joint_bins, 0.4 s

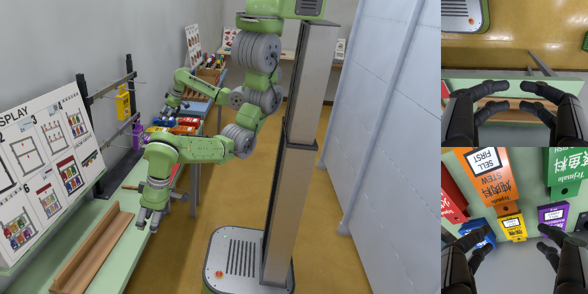R joints 14 -22 55 74 31 -104 -59, 515 -313 106, 34 -11 -93, 23 97 -3, 79, tips 18 -48 147, 18 47 146, -18 48 146, -18 -48 147. L joints 55 -24 55 80 57 -133 -94, 322 482 112, 17 0 -99, 0 100 0, 15, tips 18 15 130, 18 -15 131, -18 -15 131, -18 16 131. Torso joints 737. Base. Camera 75 1075 698, 9 -88 -47, -99 -14 6

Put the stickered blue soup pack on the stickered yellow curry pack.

162 221 108 39 160 82 82 160 128 128 128 128 128 128 128 128 128 128 128 128 128 128 128 128 128 128 128 29 128 128 128 128 128 128 128 128 128 128 128 128 128 128 128 128
